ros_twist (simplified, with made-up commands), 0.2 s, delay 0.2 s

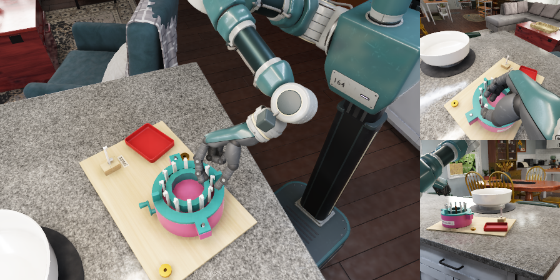R 563 1 194, 52 22 -83, 38 -93 -1, 19, tips 15 29 125, 23 64 125, 6 63 125, -10 40 66, -21 40 60. Base. Camera 785 282 721, -41 -52 -75, -78 62 -1

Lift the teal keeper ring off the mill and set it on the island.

twist: {linear: {x: -0.100, y: -0.027, z: -0.039}, angular: {x: 0.08, y: -0.29, z: -0.59}}
gripper: {position: 0.019}
thumb: {thumb_x: 0.000, thumb_y: 0.000, thumb_z: 0.000}
index: {index_x: 0.000, index_y: 0.000, index_z: 0.000}
middle: {middle_x: 0.000, middle_y: 0.000, middle_z: 0.000}
ring: {ring_x: 0.000, ring_y: 0.000, ring_z: 0.000}
little: {little_x: 0.000, little_y: 0.000, little_z: 0.000}
cmd_vel: {linear: {x: 0.000, y: 0.000}, angular: {z: 0.00}}
